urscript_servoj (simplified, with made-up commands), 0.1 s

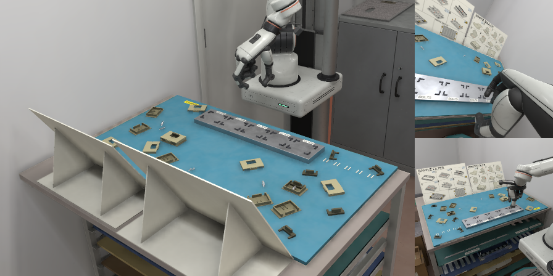R joints -40 -31 144 -59 68 69, 377 117 146, 0 1 -100, 88 -47 -1, 29, tips 23 31 166, 23 101 160, 9 62 105, -14 57 93, -31 56 84. Torso joints 427. Base. Camera 1700 1137 904, -63 -60 -50, -66 75 -7
servoj([-0.6937, -0.5343, 2.5122, -1.0298, 1.1831, 1.2040])
rq_move(200)
set_thumb([0.023, 0.031, 0.166])
set_index([0.023, 0.101, 0.160])
set_middle([0.009, 0.062, 0.105])
set_ring([-0.014, 0.057, 0.093])
set_little([-0.031, 0.056, 0.084])
set_torso([0.427])
set_base([0.000, 0.000, 0.0000])

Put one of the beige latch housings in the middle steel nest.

servoj([-0.5140, -0.5160, 2.5189, -1.0361, 1.1186, 1.1955])
rq_move(205)
set_thumb([0.022, 0.034, 0.161])
set_index([0.023, 0.099, 0.160])
set_middle([0.009, 0.062, 0.104])
set_ring([-0.014, 0.057, 0.092])
set_little([-0.030, 0.055, 0.084])
